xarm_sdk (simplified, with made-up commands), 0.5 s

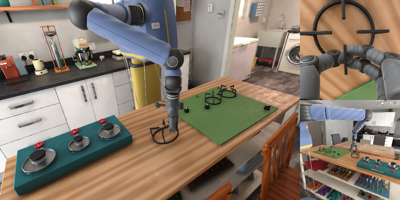R 757 -397 50, -1 0 -100, -73 68 0, 0, tips 0 -5 156, 15 4 159, -15 4 159. Base. Camera 1282 -838 584, -76 46 -47, 55 83 -7
arm.set_servo_cartesian([756.8, -397.2, 49.9, 179.8, -0.4, -133.2])
arm.set_gripper_position(0)
arm.move_thumb(0.0, -5.4, 156.5)
arm.move_index(15.2, 3.9, 158.7)
arm.move_middle(-15.2, 3.9, 158.8)
base.move(0.0, 0.0, 0.0)

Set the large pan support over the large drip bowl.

arm.set_servo_cartesian([762.0, -388.6, 30.1, 179.9, -0.3, -133.2])
arm.move_thumb(0.0, 3.4, 151.1)
arm.move_index(15.2, -3.8, 155.3)
arm.move_middle(-15.2, -3.8, 154.5)
